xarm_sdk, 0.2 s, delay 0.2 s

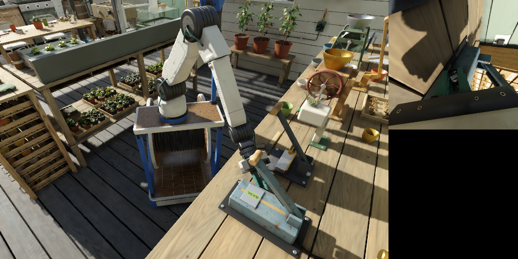R 858 270 34, 85 20 -49, 39 39 83, 20. Camera 1274 -30 674, -77 9 -63, 13 99 -2
arm.set_servo_cartesian([857.9, 270.3, 33.6, 120.8, 14.7, 112.0])
arm.set_gripper_position(157)

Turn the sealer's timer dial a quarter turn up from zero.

arm.set_servo_cartesian([856.5, 269.1, 34.7, 121.2, 15.1, 111.9])
arm.set_gripper_position(273)
